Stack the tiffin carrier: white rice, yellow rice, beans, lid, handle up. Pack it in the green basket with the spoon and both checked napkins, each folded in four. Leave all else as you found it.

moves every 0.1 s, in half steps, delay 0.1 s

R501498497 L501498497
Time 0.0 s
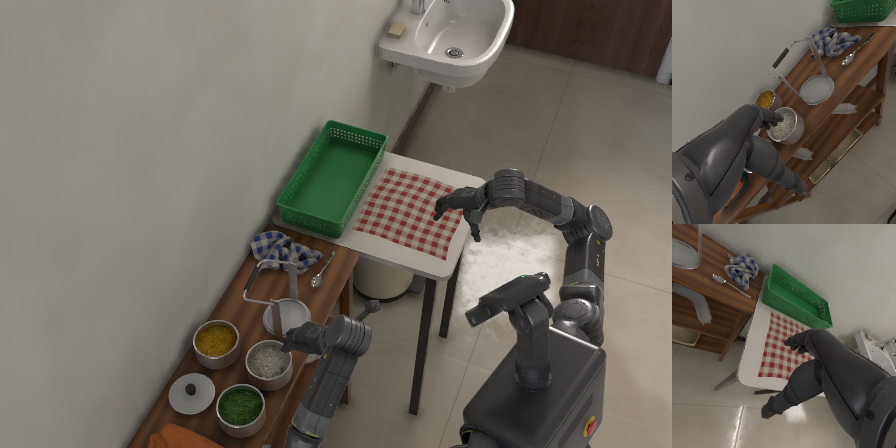C549 R573868573500600500423500564096t515488623i521606624m504606625r487607622l472604602e653867570 L487874485500600500577500436096t515512623i521394624m504394625r487393622l472396602e478872412

B503498504
B512492515
B524485529
B535478542
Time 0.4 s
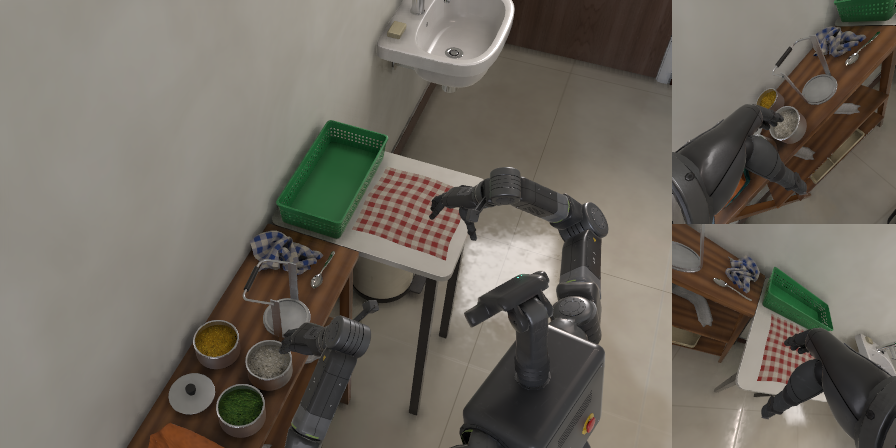C549 R569867575500600500421500562096t515488623i521606624m504606625r487607622l472604602e651867573 L485873484500600500579500438096t515512623i521394624m504394625r487393622l472396602e478872412

B544473552
B550469560
B553468563
B552469562
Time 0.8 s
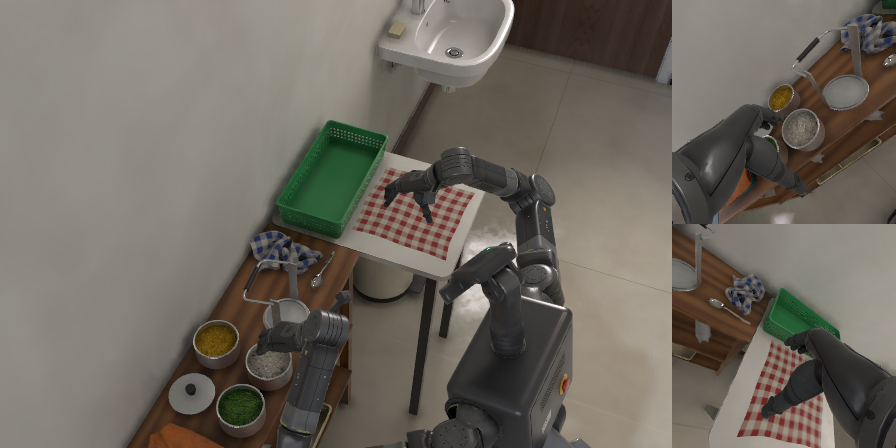C549 R539868589500600500412500548096t515488623i521606624m504606625r487607622l472604602e623867597 L471874486500600500587500452096t515512623i521394624m504394625r487393622l472396602e476872413

B549471558
R502494493 B542475551
B532481539
B521487525
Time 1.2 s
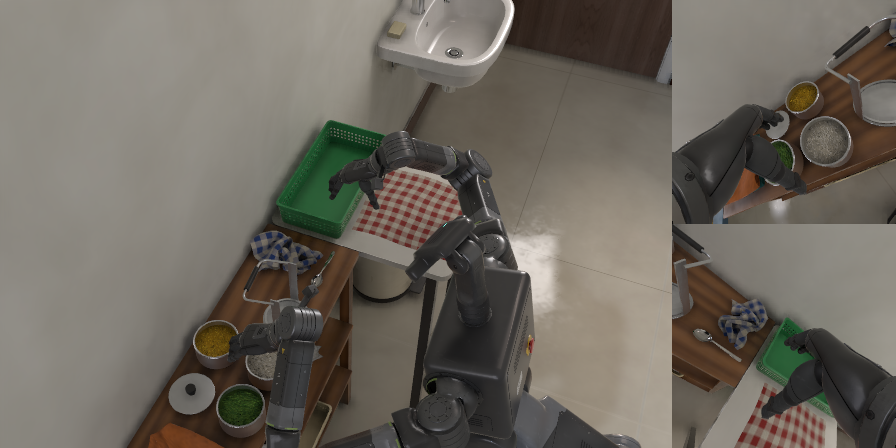C549 R507868597500600499406501534096t515488623i521606624m504606625r487607622l472604602e587867620 L456874485500600499594499466096t515512623i521394624m504394625r487393622l472396602e473872413

B509494511
hold
hold
hold
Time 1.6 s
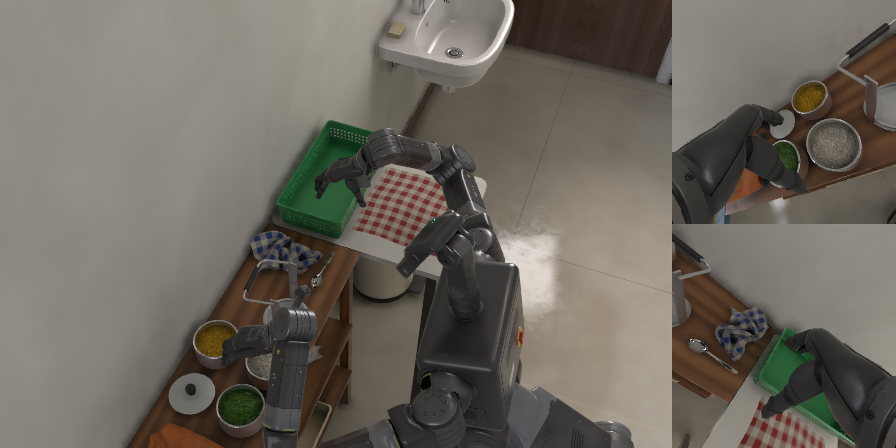C549 R502867597500600500405500531096t515488623i521606624m504606625r487607622l472604602e577867625 L454873483500600500595500469096t515512623i521394624m504394625r487393622l472396602e473872412

hold
hold
hold
hold
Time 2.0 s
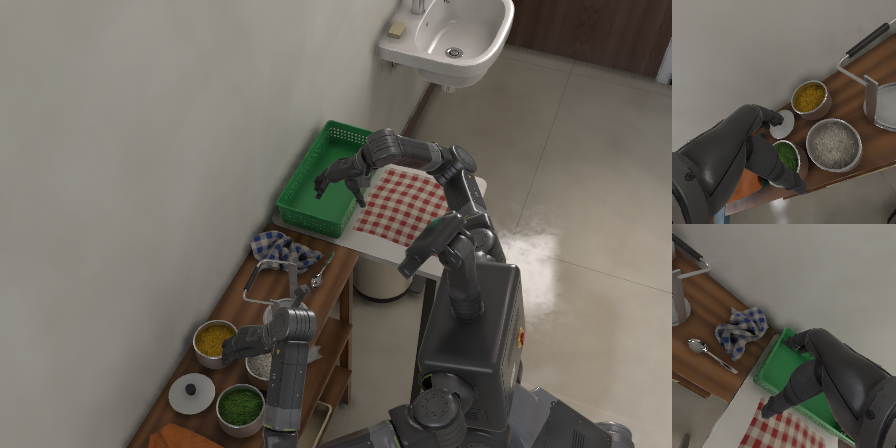C549 R501868598500600500405500531096t515488623i521606624m504606625r487607622l472604602e577867624 L454874484500600500595500469096t515512623i521394624m504394625r487393622l472396602e473872413

hold
R501498497 Lt500503499i500496498m500498499
Lt500511495i500486493m500492496r500495498l500498499
Lt500518489i500481488m500485491r500489494l499493495
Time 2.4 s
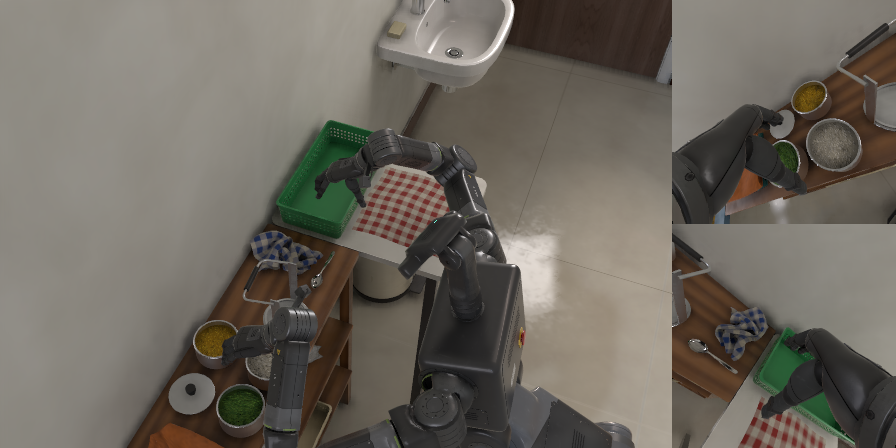C549 R501868598500600500405500531096t515488623i521606624m504606625r487607622l472604602e577867624 L454874483500600500595500469096t515513623i521394624m504393625r487393622l472396602e473872413

Lt504520485i500480486m500484489r500481487l498485488
Lt500514488i500487488m500485488l498484485
Li500493492m500489491
Lr500493494
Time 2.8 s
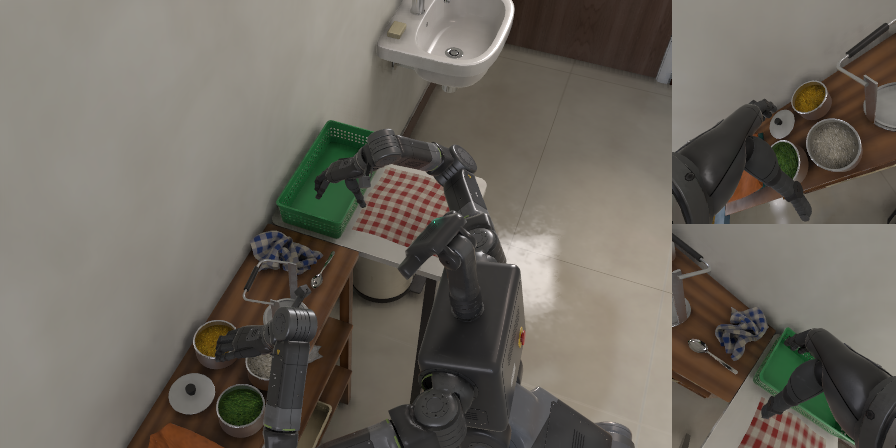C549 R501868598500600500405500531096t515488623i521606624m504606625r487607622l472604602e577867624 L454874483500600500595500469096t517535608i521372609m504374612r487375609l470381591e473872413

hold
L502498499t500497502i500502502m500504503r500504503l501504504
L505498507501494502500t500492507i500508507m500510508r500511509l501505505e498488505
L507498519502486506500t500488509i500511510m500512510r500511509e493474509
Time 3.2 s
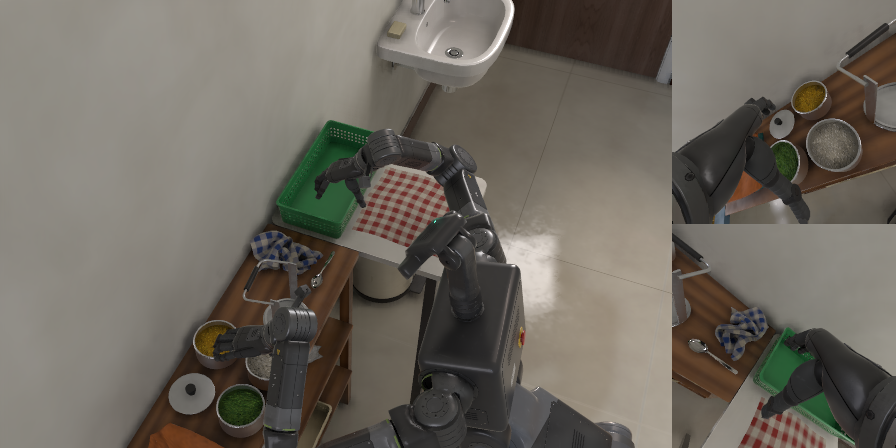C549 R501868598500600500405500531096t515488623i521606624m504606625r487607622l472604602e577867624 L454874484500600500595500470096t515535608i521372608m504372610r487373608l471383592e473872413

L512498534502478510500t500491507i500506505m500502501r500503502l500498498e488452519
L516500543502470512500t500494504i500503501m500502500r500502501l500500499e485432529
L518502549503466514500t500505497i500503502m500503502r500502501l500501500e486420539
L517514547503468514500t500502499e490424544
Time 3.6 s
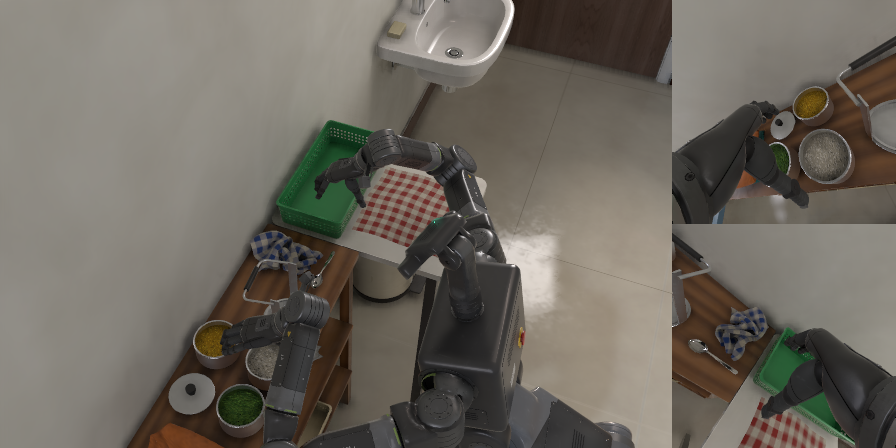C549 R501868598500600500405500531096t515488623i521606624m504606625r487607622l472604602e577867624 L456874491493600500599507487096t515524616i521380615m504379615r487380614l472385595e470863416

L513540536502474512500t499500500e495446532
L509564520502482506500t500497502e498474518
L505562507t500496502i500501501e500488506
L503544501501498502500t501488505i500508503m500505501e501492502
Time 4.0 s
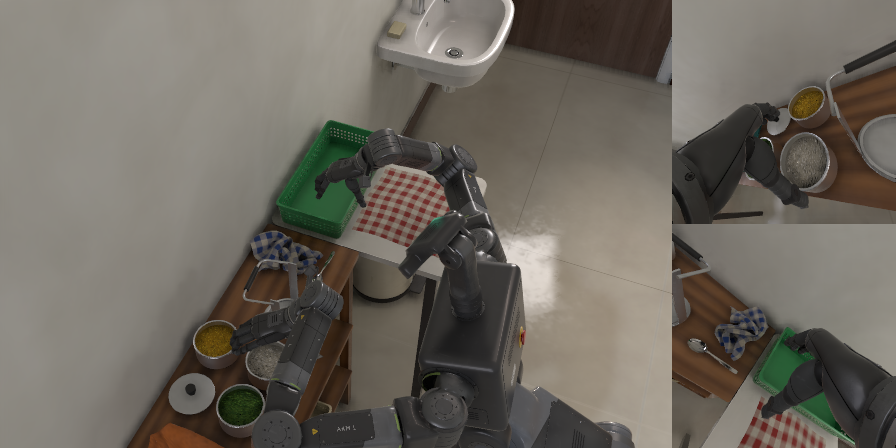C549 R501868598500600500405500531096t515488623i521606624m504606625r487607622l472604602e577867624 L458884498486599500599514503096t515525616i521383617m504383619r487382615l472388597e469851423

L502520499t500499500i500501500m501500500e501492497
Lt500502499i500498499m500499500
hold
hold
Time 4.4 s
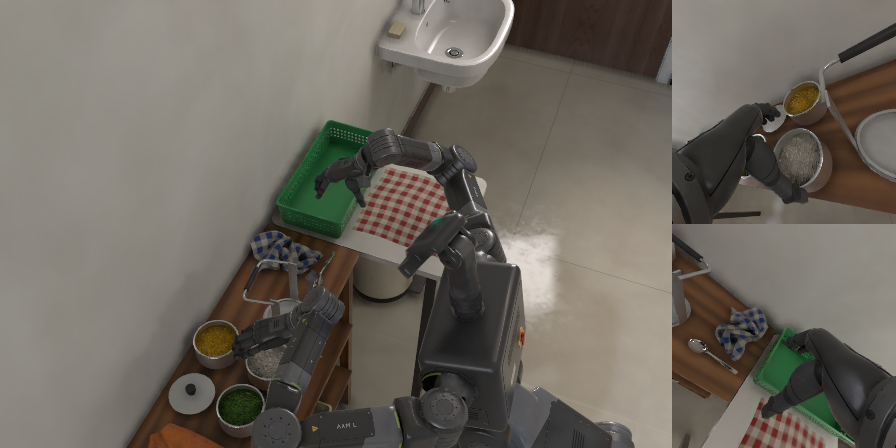C549 R501868598500600500405500531096t515488623i521606624m504606625r487607622l472604602e577867624 L458888498485599500599515504096t515522617i521384618m504383619r487382615l472388597e469850423

hold
hold
hold
L502496495
hold
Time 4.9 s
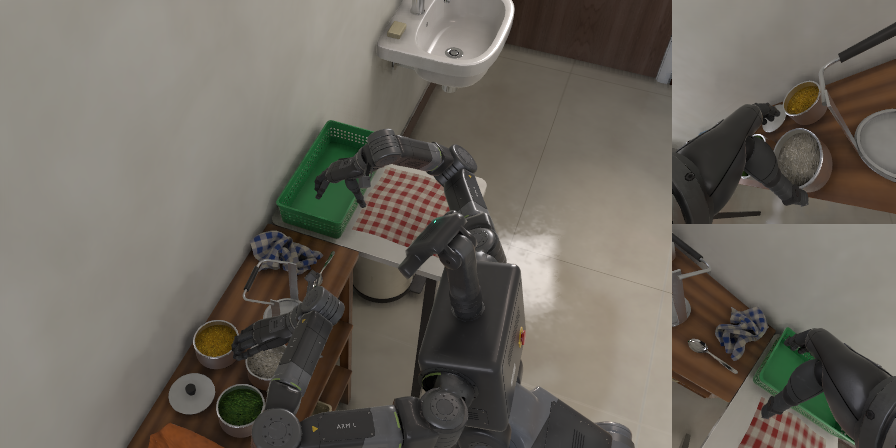C549 R501868598500600500405500531096t515488623i521606624m504606625r487607622l472604602e577867624 L458888498486599500599514504096t515523617i521383618m504383619r487382615l472388597e469850423

hold
hold
L501508497e500498500
L503520497e500496500
L503534497e501496502
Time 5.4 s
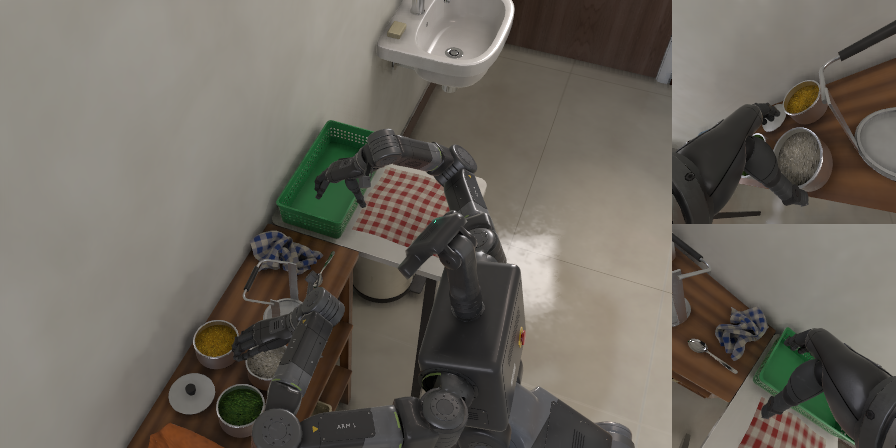C549 R501868598500600500405500531096t515488623i521606624m504606625r487607622l472604602e577867624 L458889498486599499599514504096t515523617i521383618m504383619r487382615l472388597e469850423

L502540499e501490497
L502544499e501492502
L504542499e499502503
L503536497499500498500
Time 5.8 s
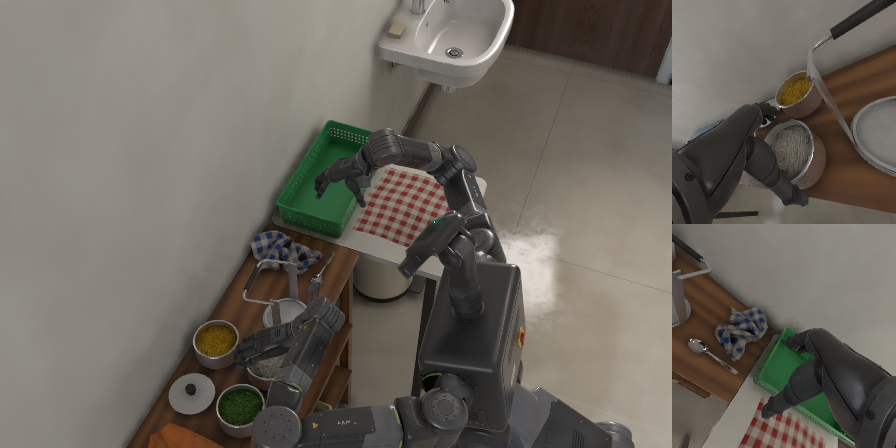C549 R501868598500600500405500531096t515488623i521606624m504606625r487607622l472604602e577867624 L459898498486599500599514504096t515523617i521383618m504383619r487382615l472388597e469848423

L501526497
L501514497
hold
hold
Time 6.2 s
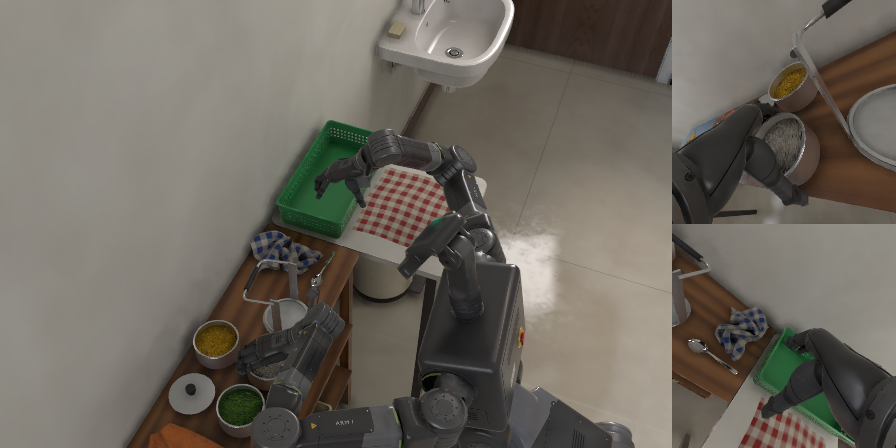C549 R501868598500600500405500531096t515488623i521606624m504606625r487607622l472604602e577867624 L459903498486599499599514504096t515523617i521383618m504383619r487382615l472388597e469851423

L501498497t500496503i500506504m500505504r500505503l500511507
hold
Lt500496502i500507503m500506503r500504503
Lt500502499i500502501m500507503r500504503l499503502
Li500501500m500506502r500504503
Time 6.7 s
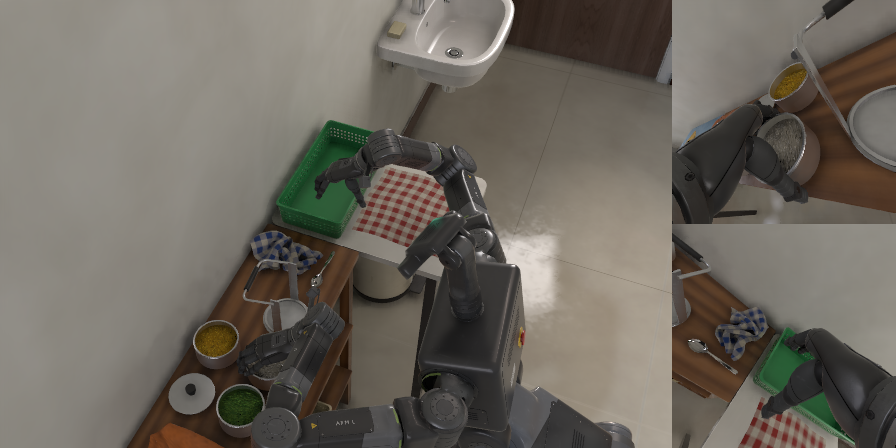C549 R501868598500600500405500531096t515488623i521606624m504606625r487607622l472604602e577867624 L458903498486599499599514504096t515520619i521386620m504388623r488387618l473401605e469851423

Lm500505502r500506503
Lt500501499m500505501r500506502
Lt500490503i500505502m500501500l500496498
Lt500482505i500509503m500503500
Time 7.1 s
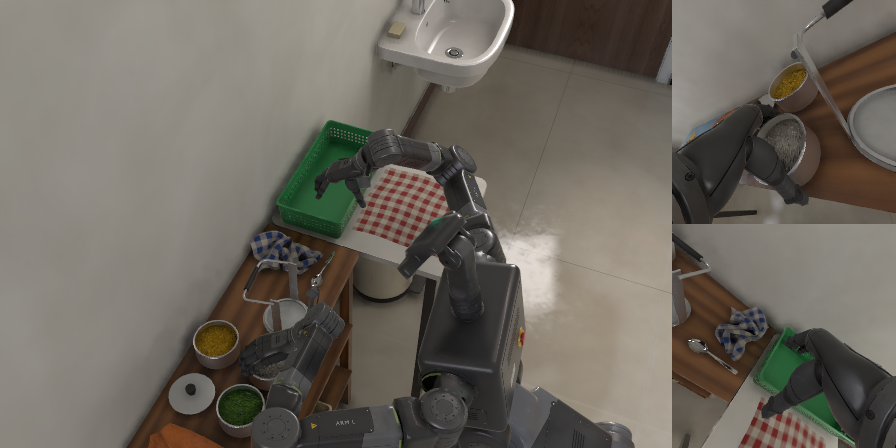C549 R501868598500600500405500531096t515488623i521606624m504606625r487607622l472604602e577867624 L458903498486599499599514504096t515523618i521387620m504393625r488393621l472401605e469851423

Lt500477506i500512504m500506501l500496498
Lt500485504i499512504m500509501r500505501
hold
Li499512504l500501501
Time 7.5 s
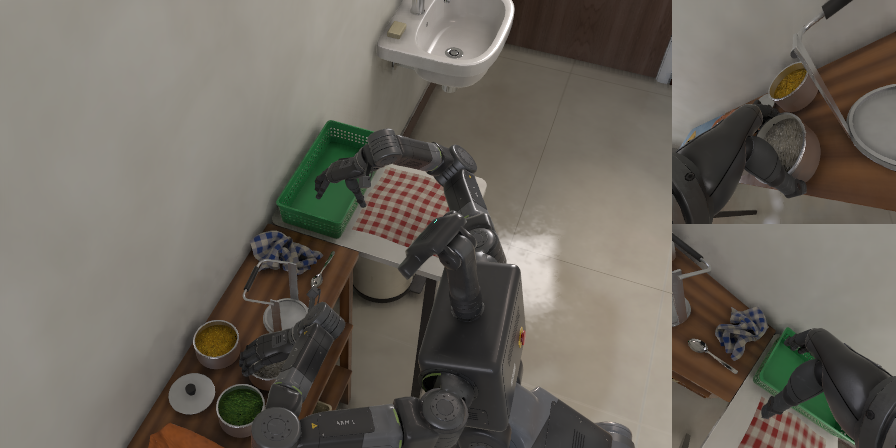C549 R501868598500600500405500531096t515488623i521606624m504606625r487607622l472604602e577867624 L459903498486599499599514503096t515512621i521389621m504393625r487395622l472397603e469851423

Lt499487503r501504501
hold
L499498498t498488502m500509501l500498499
L499486498
L499468498
L501436497t497489502r501505501l500501500e506460498
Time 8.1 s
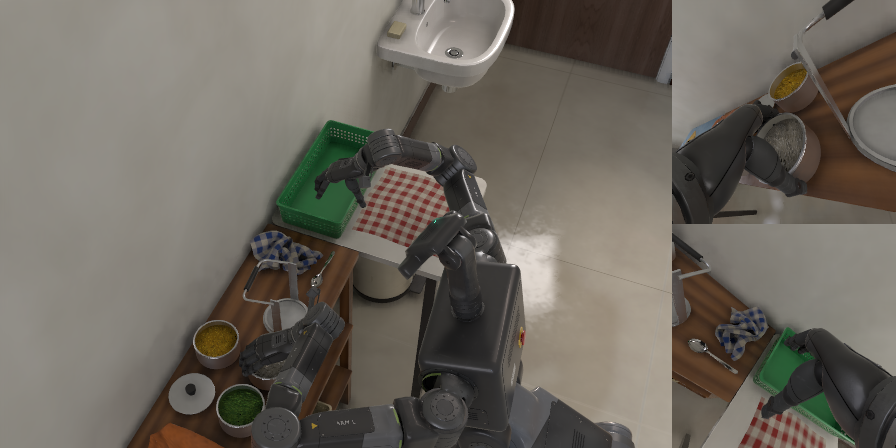C549 R501868598500600500405500531096t515488623i521606624m504606625r487607622l472604602e577867624 L459902498487599499599514503096t516512622i521389621m504393625r487396622l472397603e469850423

L504410499e512426493
L502396499501502502500l500499499e517422494
L502392499500504500500t497489502l500496498e518434491
Re497500499 L501396496500506500500e524436485
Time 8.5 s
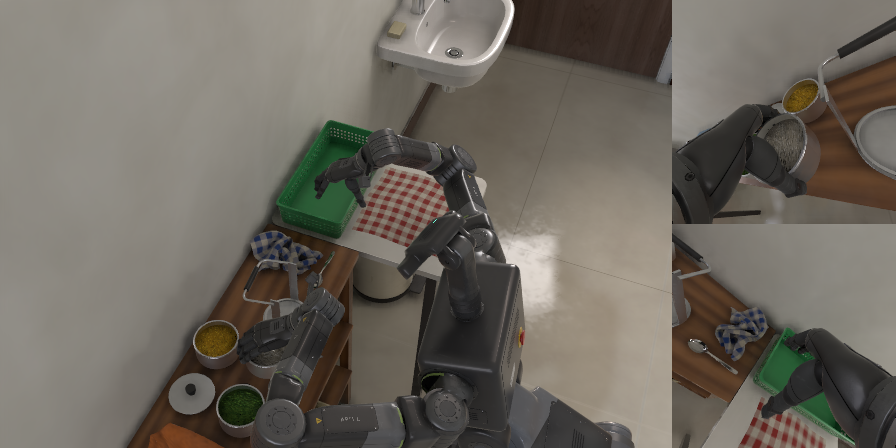C549 R501868598500600500405500531096t515488623i521606624m504606625r487607622l472604602e577867624 L459886498486599500599514503096t516512622i521390621m504394625r487396622l472397603e471838422

L502392499500508500500e529426487
L510400516500512500500t496490502l500502501e525436504
L520414537500514500500e516452526
L531446563500516500500i499512504m501510502e506466553
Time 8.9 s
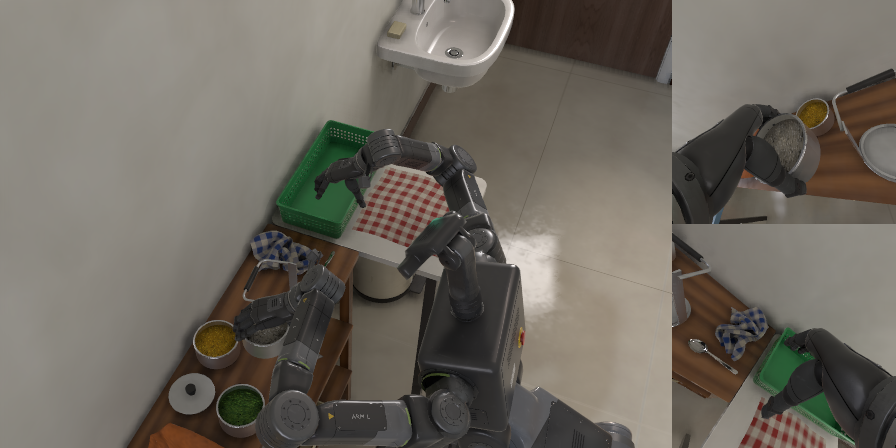C549 R501868597500600500405500531096t515488623i521606624m504606625r487607622l472604602e577867624 L459866499486599500599514497096t515512622i521390621m504394625r487396622l472394601e476825420

L540480581500518500500l500499499
L543498591500518500500
L545504590502518499500
L544504586503516501500
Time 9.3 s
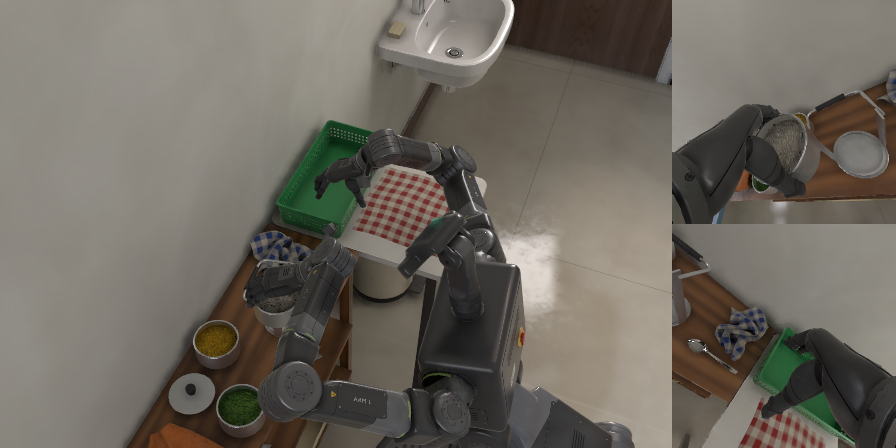C549 R501868598500600500405500531096t515488623i521606624m504606625r487607622l472604602e577867624 L466859515487599502598513485096t514513621i521390622m504394626r487396622l472395601e477820434

L541502579503516501500t499490502l500499500e509494571
L531500561501512502500e510494556
L520500537500508500500e507498536
L510498516r501505501l500502501e504498518
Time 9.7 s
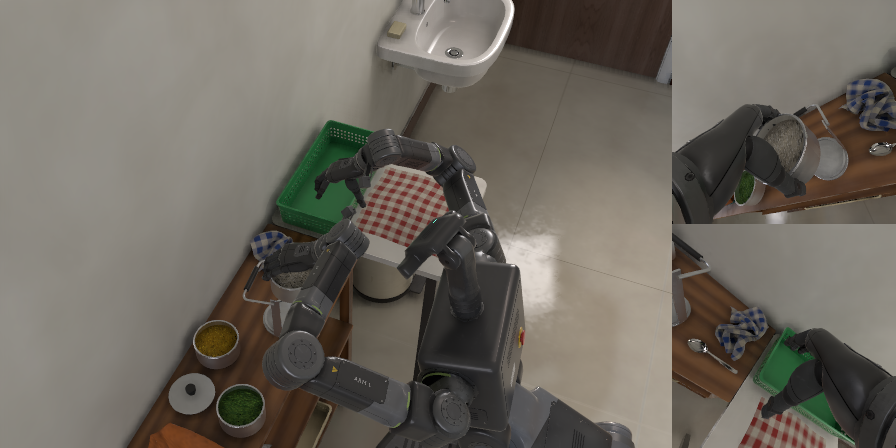C549 R501868598500600500405500531096t515488623i521606624m504606625r487607622l472604602e576867624 L474861532486599503596514475096t515513621i522390622m504394626r487397622l472394601e478819449

hold
L501496497
Ll500499499
hold
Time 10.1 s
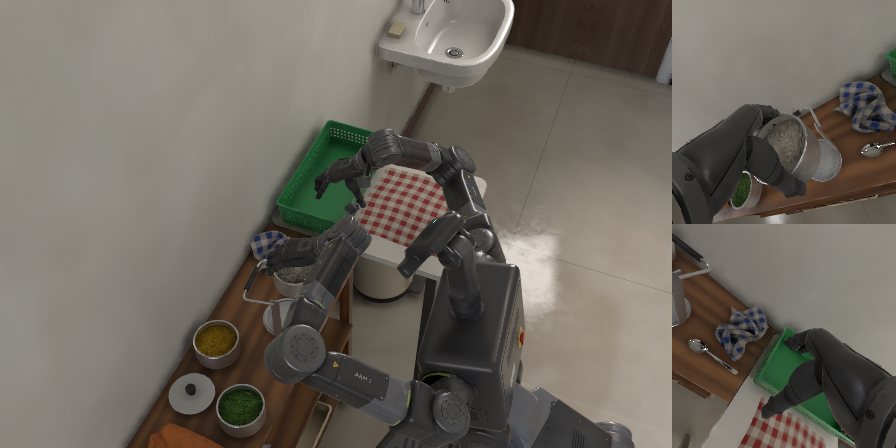C549 R501868597500600500405500531096t515488623i521606624m504606625r487607622l472604602e576867624 L476861534487599504595514473096t515513621i522390622m504394626r487397622l472396602e479819451

L501504497
L499516498
L496532499
L489544500
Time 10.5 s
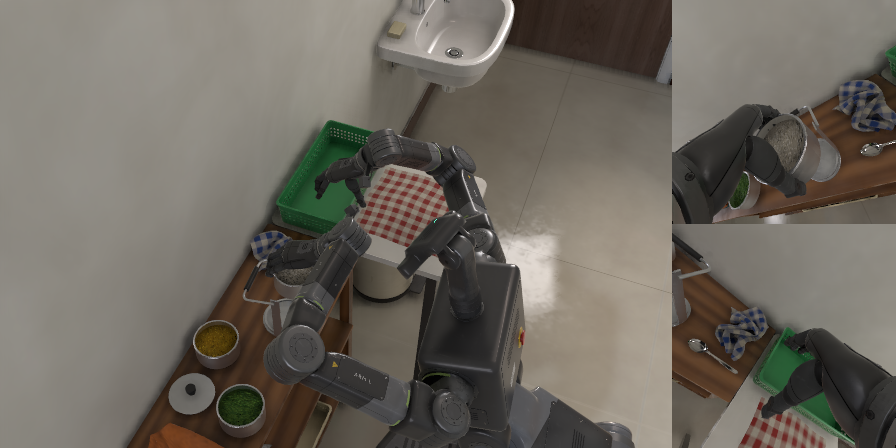C549 R501868598500600500405500531096t515488623i521606624m504606625r487607622l472604602e576867624 L475864535487599504595514473096t515513621i522390622m504394626r487397622l472395601e478820451

L485552501
L480554503
L478556504
L476558504e489530506
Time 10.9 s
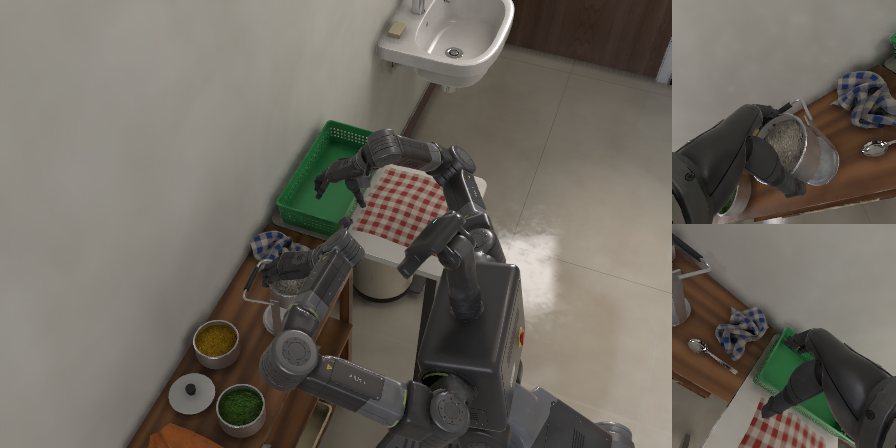C549 R501868598500600500405500531096t515488623i521606624m504606625r487607622l472604602e576867624 L471875536487599504595514473096t515513621i522390622m504394626r487397622l472395601e476826452

L480556503e491526505
L488556502
L496560499
L500558500t499490502i497512503r502506501l500499500
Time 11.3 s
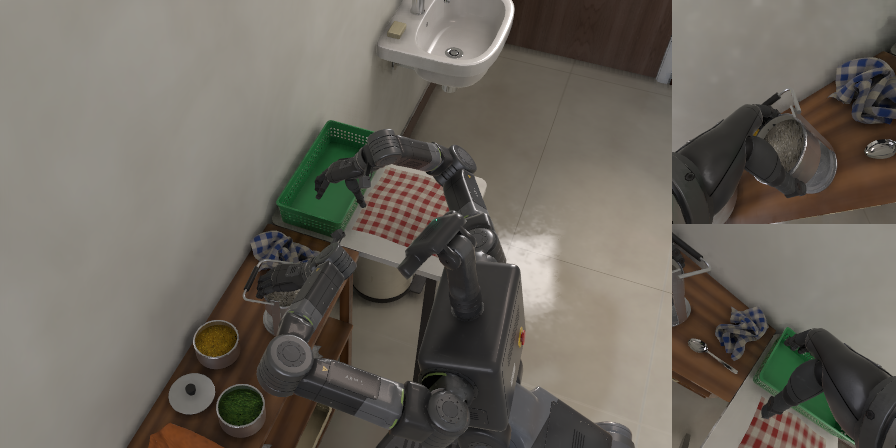C549 R501868598500600500405500531096t515488623i521606624m504606625r487607622l472604602e576867624 L468888537487599504595513473096t515513621i522390622m504394626r487397622l472395601e473832453

L501552497
L503542497
L501532497i498510503r502505501l500502501
L501522497e499508504
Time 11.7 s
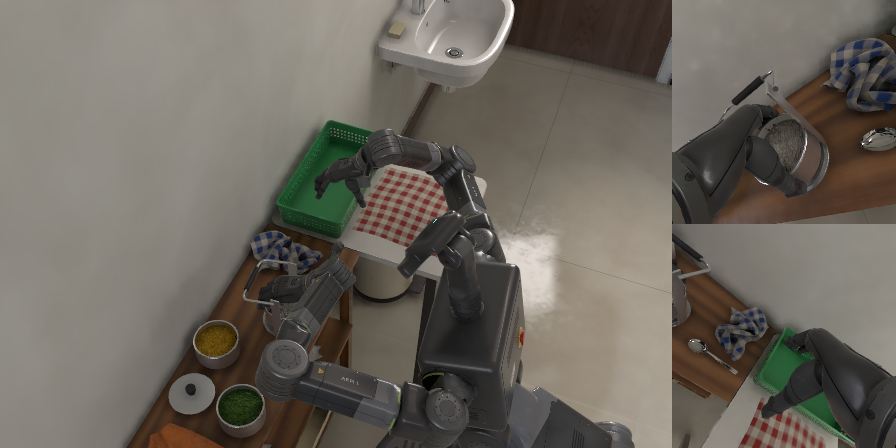C549 R501868598500600500405500531096t515488623i521606624m504606625r487607622l472604602e576867624 L468899537487599504595514473096t516513622i521391621m504394626r487397622l472394601e472839454

L501512496
hold
Lt497489502l500499499
hold
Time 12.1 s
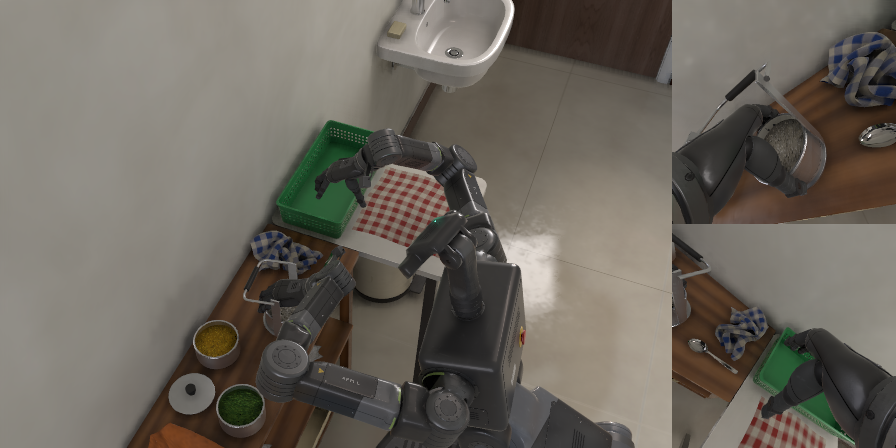C549 R501868598500600500405500531096t515488623i521606624m504606625r487607622l472604602e577867624 L468901537486599504595514473096t516513622i521391621m504394626r487397622l472395601e472840454

hold
L501502497t498492502i499508503m501507501r501503501
Lt499497500i500503501m500502500r500501500
Lt500501500i500500499m500499500r500499500
Lt500501499i500500499m500499499r500499500l500499499
Lt500502499i499499499m500498499r500498500l500498499
Lt500502499i499498499m500498499r500498500l500497498
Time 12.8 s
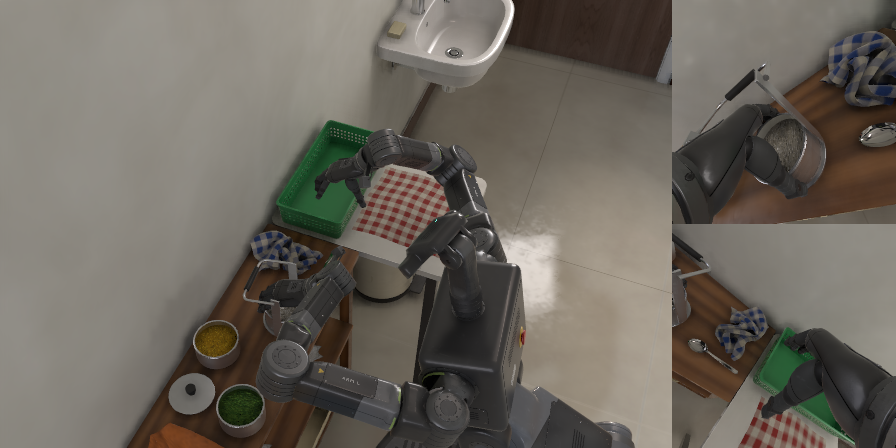C549 R501868598500600500405500531096t515488623i521606624m504606625r487607622l472604602e577867624 L468902536486599504595514473096t516515621i521389620m504392625r487395622l472394601e471841455

Lt500502499i499497499m500498499
Li500498499r501499500
hold
Lt499500499i500501500
Li500503502
hold
Lt500500501
Li500502501
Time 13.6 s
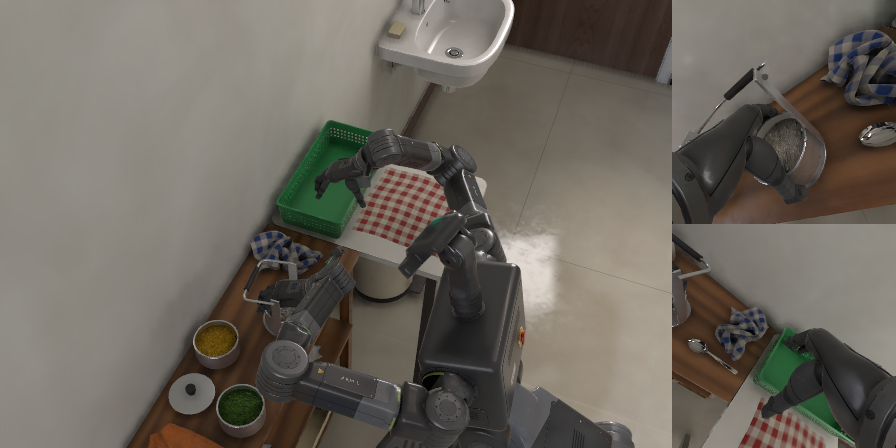C549 R501868598500600500405500531096t515488623i521606624m504606625r487607622l472604602e577867624 L468902536487599504595514473096t516518618i520388620m504390624r488393622l472391599e471841454

L501490497
L503478497t500499500i500503501
L505462496
L507446495i501500500m500498498r500498498l500498499
L508426497t500502500i501497499m500495497r500492495l500497498
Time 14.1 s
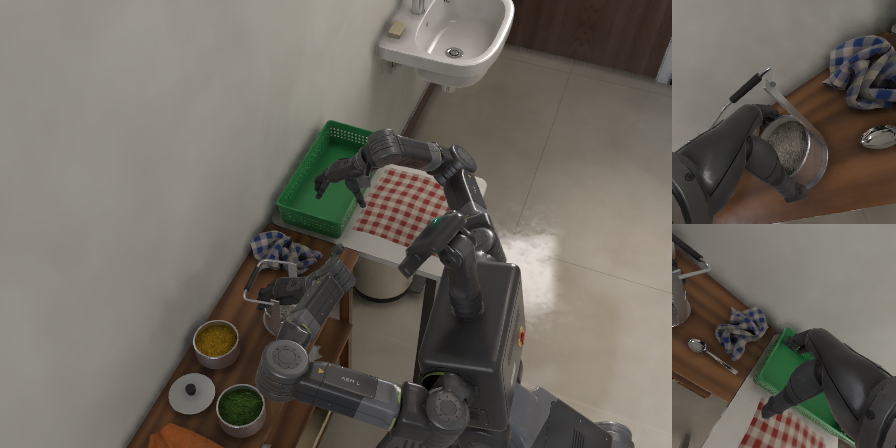C549 R501868598500600500405500531096t515488623i521606624m504606625r487607622l472604602e577867624 L468898536487599504595514473096t516517619i520390621m504390624r488393622l472391599e472839454

L508410497t500503499e514448493
L509398495i500497499
L511392494
L503396490500496500500t499503499i500496498m500497498r500497498l500497498
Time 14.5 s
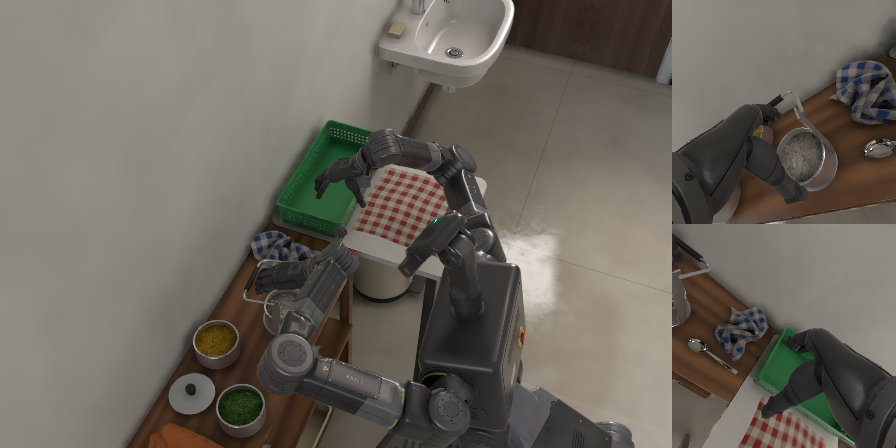C549 R501868598500600500405500531096t515488623i521606624m504606625r487607622l472604602e577867624 L469881536487599504595514473096t516520618i521387620m504385621r488385617l472388597e474829452

L488400485500492500500t499503499
L463424475500482500500t498503499e514466486
L436460464500472500500t500501499i500499499e507482483
L418490455500464500500
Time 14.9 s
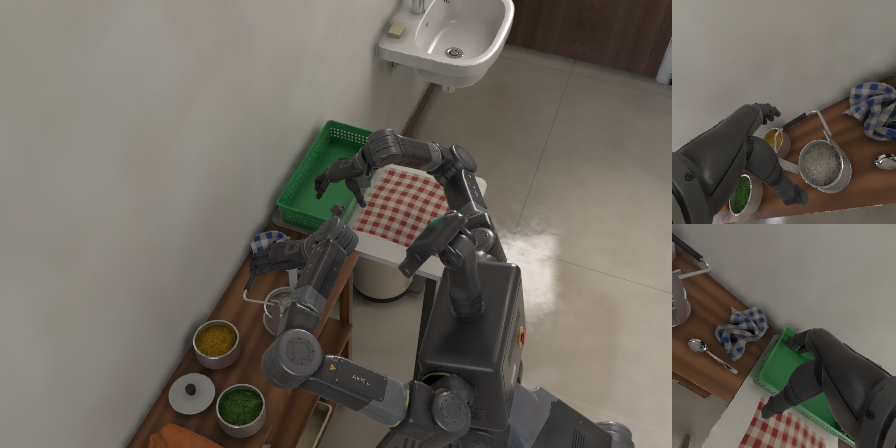C549 R501868598500600500405500531096t515488623i521606624m504606625r487607622l472604602e577867624 L467862533487599503597514479096t515523617i521383618m504382619r488382615l472385595e477821449

L410502452500462500500
L413504453501462502500
L413506453501462502500
L413510453501462502500
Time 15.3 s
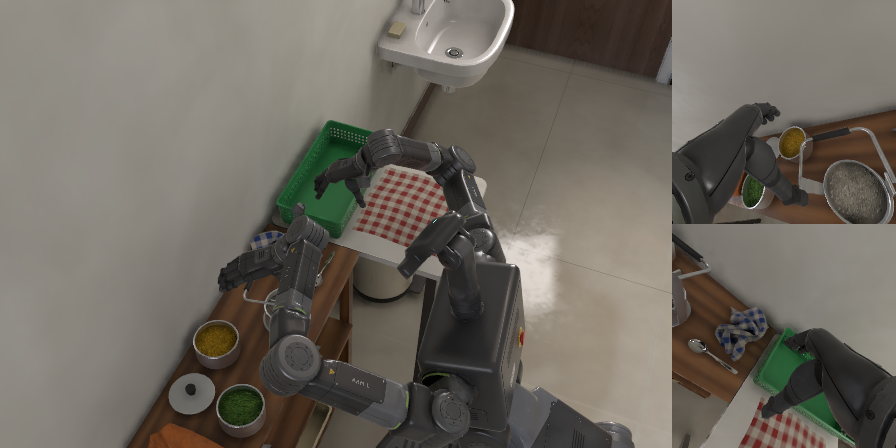C549 R501868598500600500405500531096t515488623i521606624m504606625r487607622l472604602e576867624 L449861524487599499599513505096t515523617i521383617m504382619r488382615l472385595e476822446

L413516453500464500500e493514505
L421536458500468500500e492520507
L437560467501474502500
L460588478499482503500
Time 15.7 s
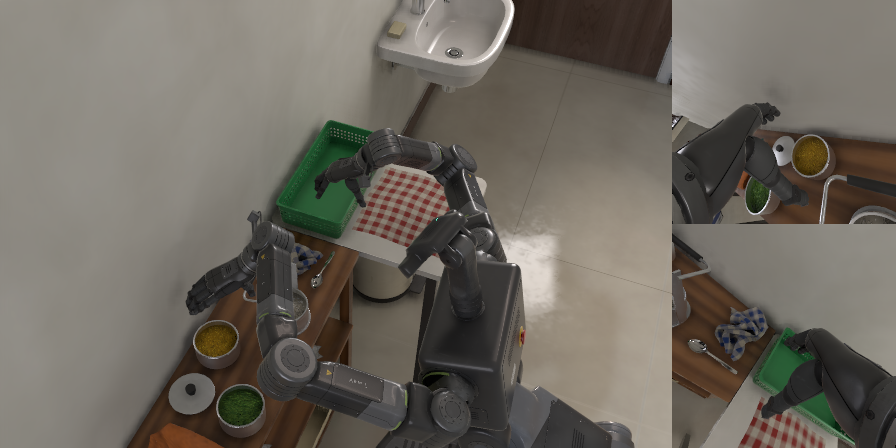C549 R501867598500600500405500531096t515488623i521606624m504606625r487607622l472604602e577866624 L431865515487599496594513530096t515523617i521383617m504382619r488382615l472385595e475825446

L481592490
L498584494500498500500
L503558497e492528501
L503532497e497512503
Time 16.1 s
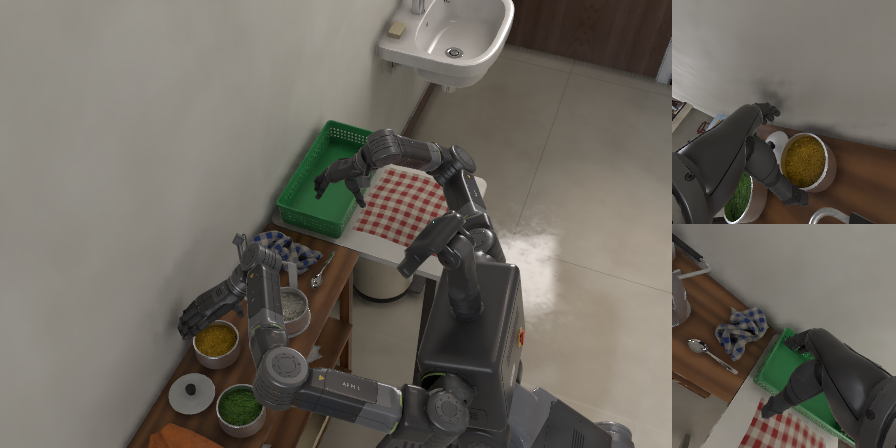C549 R501868598500600500405500531096t515488623i521606624m504606625r487607622l472604602e576867624 L425884513487599495592514537096t515523617i521383617m504382619r488382615l472385595e471835447

L504512499
hold
hold
L502508499
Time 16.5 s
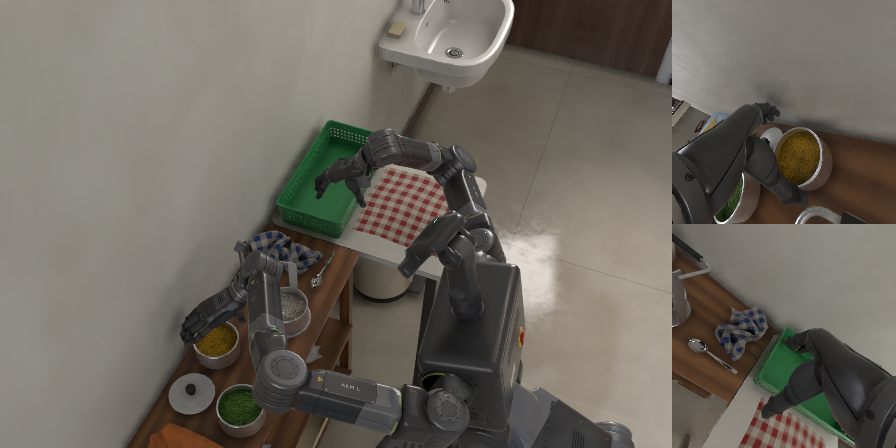C549 R501868598500600500405500531096t515488623i521606624m504606625r487607622l472604602e577867624 L426888513487599495592514537096t515523617i521383617m504382619r488382615l472385595e471837447

L503520501
L503534503
L501542504
L503546501
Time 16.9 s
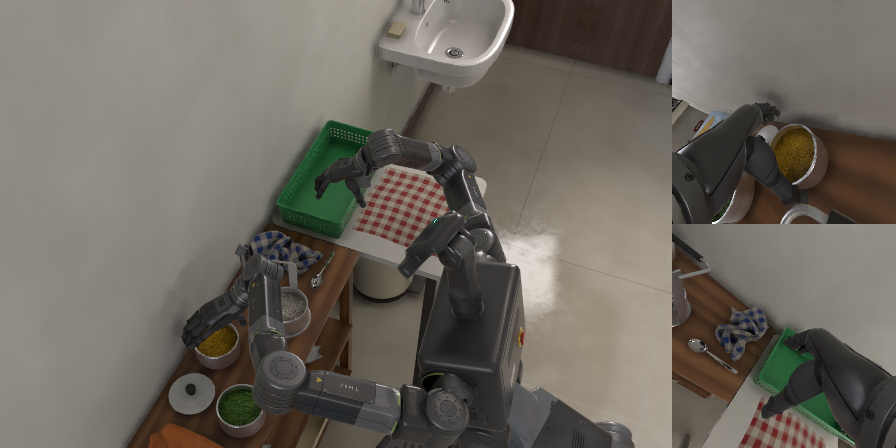C549 R501868598500600500405500531096t515488623i521606624m504606625r487607622l472604602e577867624 L426893513487599495592514537096t515523617i521383617m504382619r488382615l472385595e471839447

L502542499
L501534497
L501524497e499510504
L501514497
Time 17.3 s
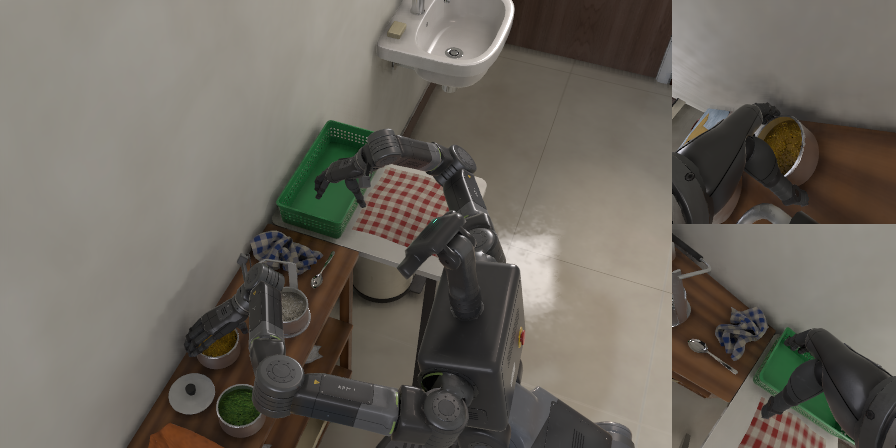C549 R501868598500600500405500531096t515488623i521606624m504606625r487607622l472604602e577867624 L426902514487599495592514537096t515523617i521383617m504382619r488382615l472385595e470844448

hold
hold
Lt500499501i500503502m500504502r500503502l500503502
Lt500496503i500505503m500506503r500505503l500505504
Li500505503m500506503r500505503l500505504
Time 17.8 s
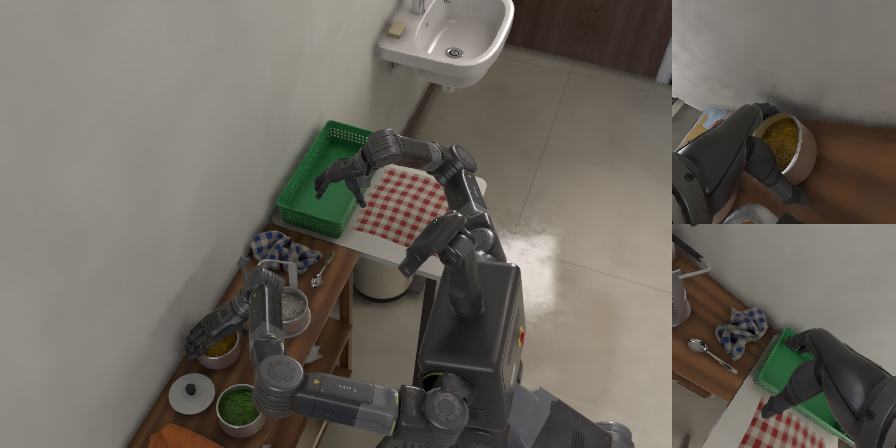C549 R501868598500600500405500531096t515488623i521606624m504606625r487607622l472604602e577867624 L426903514487599495592514537096t515523617i521384618m504383619r488383615l472386595e470845449

Lt500496502i500500499m500505503r500505503l500505504
Li500499499m500504503r500504503
Lt500503498m500504503r500504503l500506504
Li500498500m500502501r500505502l500506504
